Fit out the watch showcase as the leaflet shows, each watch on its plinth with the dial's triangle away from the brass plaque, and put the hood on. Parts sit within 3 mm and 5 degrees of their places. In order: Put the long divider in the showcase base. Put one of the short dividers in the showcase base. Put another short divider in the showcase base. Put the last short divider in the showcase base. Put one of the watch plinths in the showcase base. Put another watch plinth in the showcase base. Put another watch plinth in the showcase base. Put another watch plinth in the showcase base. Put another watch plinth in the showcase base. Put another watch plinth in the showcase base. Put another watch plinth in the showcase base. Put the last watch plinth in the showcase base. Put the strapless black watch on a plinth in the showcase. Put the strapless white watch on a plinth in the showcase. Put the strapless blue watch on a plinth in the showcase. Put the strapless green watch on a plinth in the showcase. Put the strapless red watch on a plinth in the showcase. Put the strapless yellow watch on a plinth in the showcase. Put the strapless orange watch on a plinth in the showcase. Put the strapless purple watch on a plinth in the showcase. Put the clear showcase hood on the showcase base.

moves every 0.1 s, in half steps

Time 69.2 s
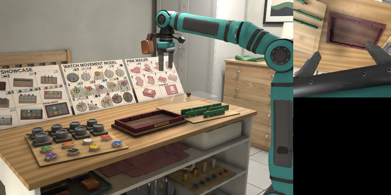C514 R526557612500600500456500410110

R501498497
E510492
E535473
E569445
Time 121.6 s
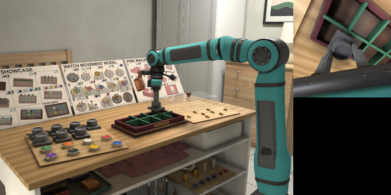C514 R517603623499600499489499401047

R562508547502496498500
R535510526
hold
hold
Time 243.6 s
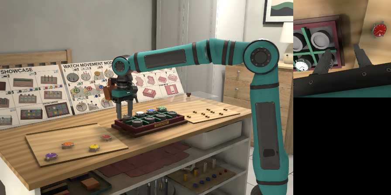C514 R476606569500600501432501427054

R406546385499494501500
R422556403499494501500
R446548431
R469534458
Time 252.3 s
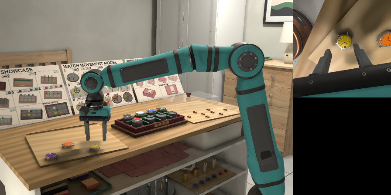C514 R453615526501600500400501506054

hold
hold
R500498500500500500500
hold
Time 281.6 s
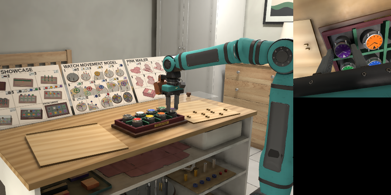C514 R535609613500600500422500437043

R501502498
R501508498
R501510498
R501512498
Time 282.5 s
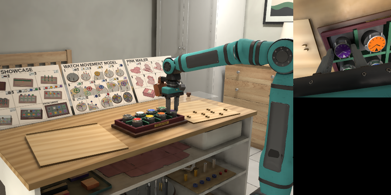C514 R535611613500600501423501436043

R501500498500500500511
hold
hold
R503492497
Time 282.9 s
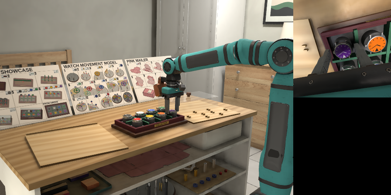C514 R535612613500600501423501436054

R503482497
R501462498
R502436501
R507426514499502502500
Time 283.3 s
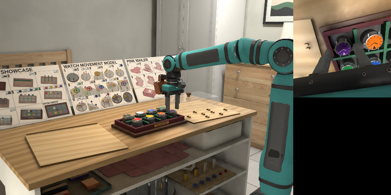C514 R535608613500600501423501436054

R514434530
R527456558500504500500
R539476588500504500500
R551490615500506500500
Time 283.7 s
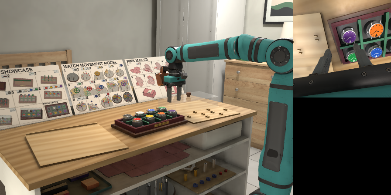C514 R539598621500600500422500438054

R559496631500508500500
R563498640501508498500
R565498642501508498500
R567498644501508498500
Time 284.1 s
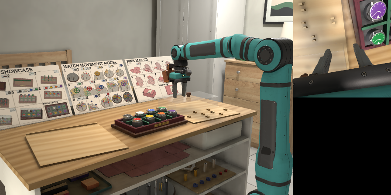C514 R547598640499600500419499441054

R566498644501508498500
R565498644501508498500
R562498642503508499500
R559500631503508499500
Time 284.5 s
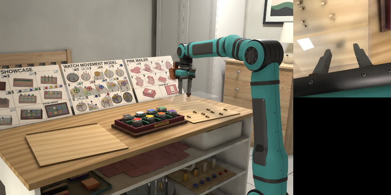C514 R558598667500600500417500445054

R551500612
R539498584501504498500
R525498554
R514498527
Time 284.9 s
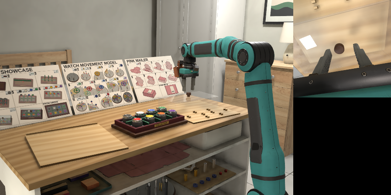C514 R565598682500600500415500447054

hold
hold
R501498498
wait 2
R501498498502502501492
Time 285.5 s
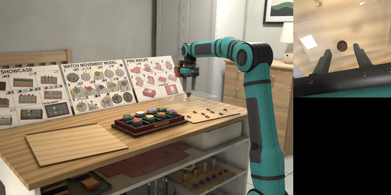C514 R566598684500600500415500447054

hold
R501506498
R502516497
R502530497
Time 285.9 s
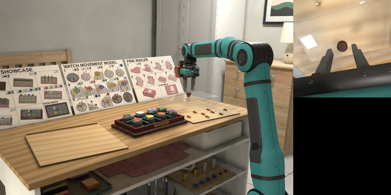C514 R566600684500600501414500448046

R502540497
R499536497
R499526497
R499512497
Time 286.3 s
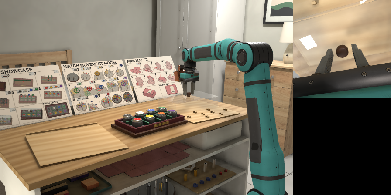C514 R566605684500600501414500448046

hold
hold
hold
R501496498500500500460
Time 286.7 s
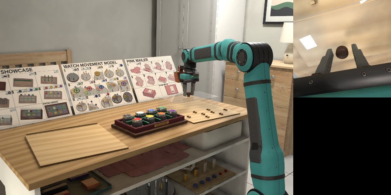C514 R566607684500600501414500448046

R501496498500500500460
R501496498500500500466
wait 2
R502488497
R502474497
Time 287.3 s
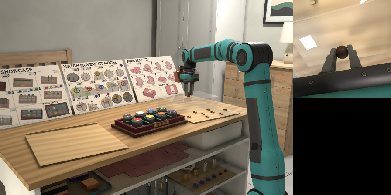C514 R566606684500600500414500448027

R500444496
R496416491
R485402475500498500500
R470406456
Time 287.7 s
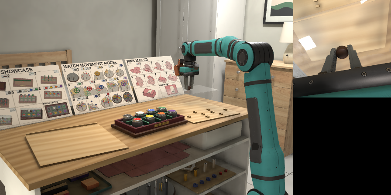C514 R565595683500600500415500448027

R450432428500496500500
R433458403500496500500
R418482381500494500500
R411490371500494500500
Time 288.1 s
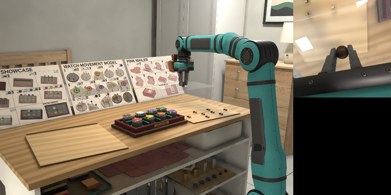C514 R554588667501600501416501446027

R408494368499494502500
R408494366499494502500
R408496367499494502500
R407496365499492502500
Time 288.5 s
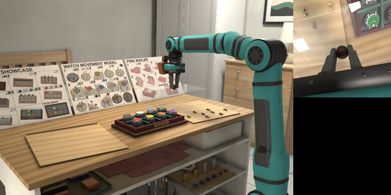C514 R540588649500600500418500443027

R407496366
R406494366500494500500
R406494366500494500500
R407494366500492500500
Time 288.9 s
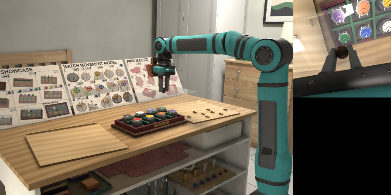C514 R523588625501600501420501440027

R412496370499492502500
R418496380
R432502402499496502500
R450506428
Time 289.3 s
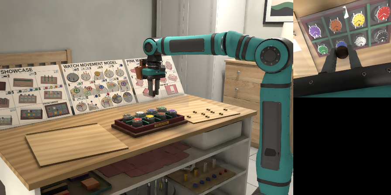C514 R510588606500600501422501437027

R471508456
R485506478
hold
hold
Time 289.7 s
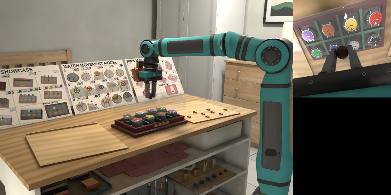C514 R507590602500600500422500437027

hold
R501496498
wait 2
R501500498502498501500
R503504497503498500500
R503514497
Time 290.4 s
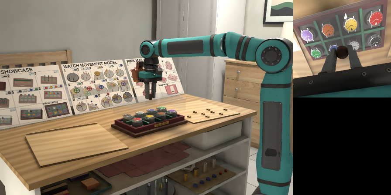C514 R507591602500600501423501437027

R503520497
R501526498
R501528498
R501526498
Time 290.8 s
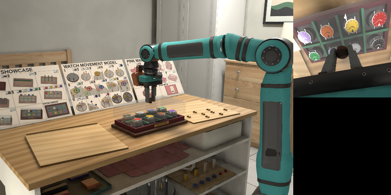C514 R507596602500600501423501437027

R501526498
R501522498
R501516498
hold
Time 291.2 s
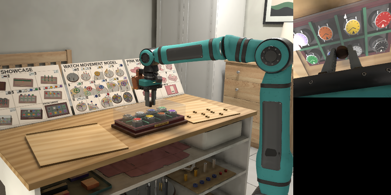C514 R507600602500600501423501437027

hold
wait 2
R503502500
R503510500
R501518498
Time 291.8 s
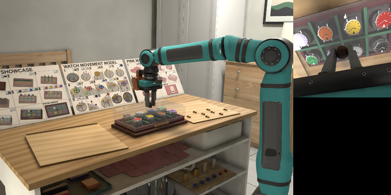C514 R507601602500600501423501437027

R501518498
R501512498
hold
hold
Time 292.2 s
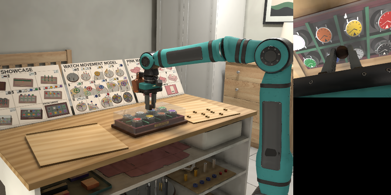C514 R507604602500600501423501437027

hold
R501500498500500500528
hold
hold
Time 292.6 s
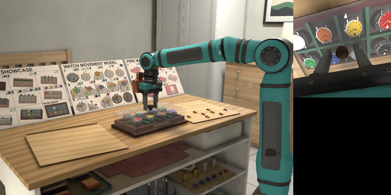C514 R507604602500600501423501437055

hold
R503492497
R503480497
R510456488
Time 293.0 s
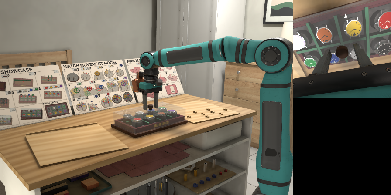C514 R508603602500600501423501437055

R522426474
R537404455
R547394443499500502500
R546408444
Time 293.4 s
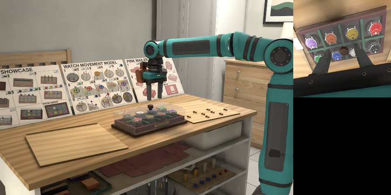C514 R513588595499600501423500437055

R535436457
R522466474498500499500
hold
R504494495
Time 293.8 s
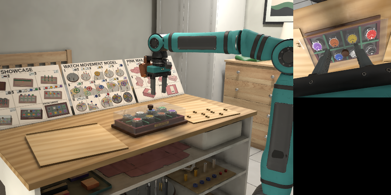C514 R516583591500600500423500437055

hold
hold
hold
hold
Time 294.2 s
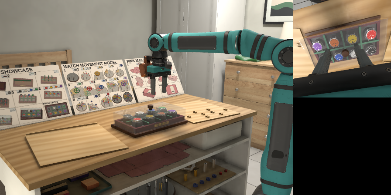C514 R517582591500600500423500437055

hold
hold
hold
hold
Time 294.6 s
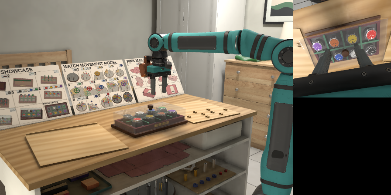C514 R517582591500600500423500437055

done
